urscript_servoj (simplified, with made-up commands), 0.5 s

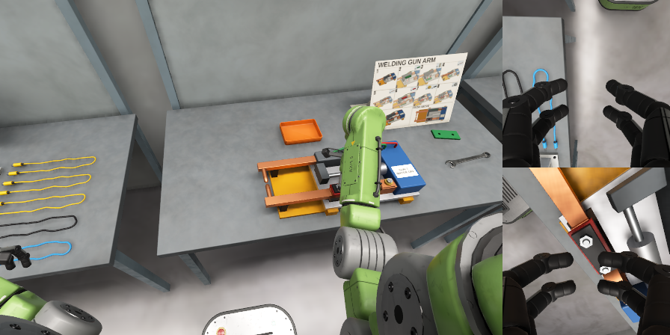R joints 20 -13 74 48 114 142 131, 459 -380 142, -9 -15 -98, 87 -50 0, 25, tips 18 -21 131, 18 20 131, -18 20 131, -18 -20 131. L joints 57 -20 83 51 62 -151 6, 303 534 183, 0 0 -100, -100 0 0, 45, tips 18 31 147, 18 -30 147, -18 -30 147, -18 30 147. Torso joints 791. Base. Head -9 54. Camera 105 -10 796, 57 -9 -81, -15 -99 0
right: servoj([0.3503, -0.2355, 1.2862, 0.8375, 1.9982, 2.4714, 2.2895])
right: rq_move(204)
right: set_thumb([0.018, -0.021, 0.131])
right: set_index([0.018, 0.020, 0.131])
right: set_middle([-0.018, 0.020, 0.131])
right: set_ring([-0.018, -0.020, 0.131])
left: servoj([0.9874, -0.3528, 1.4553, 0.8872, 1.0862, -2.6271, 0.1010])
left: rq_move(164)
left: set_thumb([0.018, 0.031, 0.147])
left: set_index([0.018, -0.030, 0.147])
left: set_middle([-0.018, -0.030, 0.147])
left: set_ring([-0.018, 0.030, 0.147])
set_torso([0.791])
set_base([0.000, 0.000, 0.0000])
set_head([-0.1514, 0.9487])

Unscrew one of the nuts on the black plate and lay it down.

right: servoj([0.3526, -0.2069, 1.1230, 0.9066, 2.0957, 2.3420, 2.3935])
right: rq_move(203)
right: set_index([0.018, 0.021, 0.131])
right: set_middle([-0.018, 0.021, 0.131])
right: set_ring([-0.018, -0.021, 0.131])
left: rq_move(163)
left: set_index([0.018, -0.031, 0.147])
left: set_middle([-0.018, -0.031, 0.147])
left: set_ring([-0.018, 0.031, 0.147])
